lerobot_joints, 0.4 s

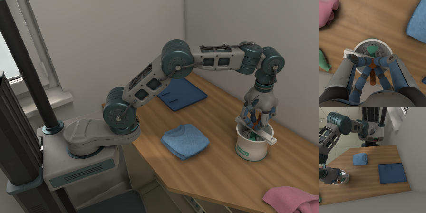R joints 20 0 43 61 -3 77 -92, 675 -224 144, -1 2 -100, 27 96 1, 16, tips 0 -17 156, 17 0 156, 0 18 157, -18 0 157. Torso joints 578. Base. Camera 129 -781 793, 24 76 -60, 93 -36 -8
{"j1.pos": 20.4, "j2.pos": 0.3, "j3.pos": 42.6, "j4.pos": 61.0, "j5.pos": -3.3, "j6.pos": 77.0, "j7.pos": -92.1, "grip.pos": 10, "thumb_x.pos": 0.0, "thumb_y.pos": -16.9, "thumb_z.pos": 156.1, "index_x.pos": 17.1, "index_y.pos": 0.0, "index_z.pos": 156.5, "middle_x.pos": 0.0, "middle_y.pos": 18.1, "middle_z.pos": 156.9, "ring_x.pos": -18.0, "ring_y.pos": 0.0, "ring_z.pos": 156.8, "t1.pos": 577.8, "forward.pos": 0.0, "left.pos": 0.0, "turn_left.pos": 0.0}

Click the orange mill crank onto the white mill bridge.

{"j1.pos": 20.4, "j2.pos": 0.3, "j3.pos": 42.7, "j4.pos": 61.4, "j5.pos": -3.2, "j6.pos": 76.5, "j7.pos": -92.2, "grip.pos": 15, "thumb_x.pos": 0.0, "thumb_y.pos": -21.4, "thumb_z.pos": 156.5, "index_x.pos": 21.7, "index_y.pos": 0.0, "index_z.pos": 156.8, "middle_x.pos": 0.0, "middle_y.pos": 22.8, "middle_z.pos": 157.1, "ring_x.pos": -22.6, "ring_y.pos": 0.0, "ring_z.pos": 156.9, "t1.pos": 577.8, "forward.pos": 0.0, "left.pos": 0.0, "turn_left.pos": 0.0}
